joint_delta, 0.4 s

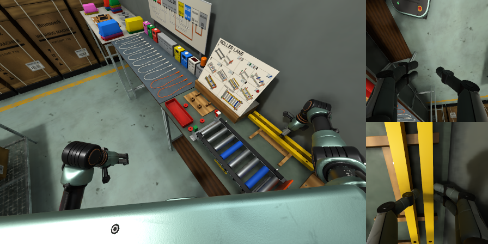R joints 28 44 42 38 -81 29, 456 -630 35, 0 0 -100, 50 -86 0, 27, tips 0 -23 145, 12 21 146, -12 21 146. L joints -19 19 140 17 -107 -66, 328 274 129, 21 0 -98, -15 99 -4, 36, tips 0 27 145, 12 -26 146, -12 -26 147. Torso joints 891. Base. Camera 119 1 731, 56 -5 -83, -8 -100 0

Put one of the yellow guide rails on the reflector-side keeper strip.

R561488401473520454506t500501500i500503501m500504501 L506479499482489483501t500500500i500499500m500500500 B500500500
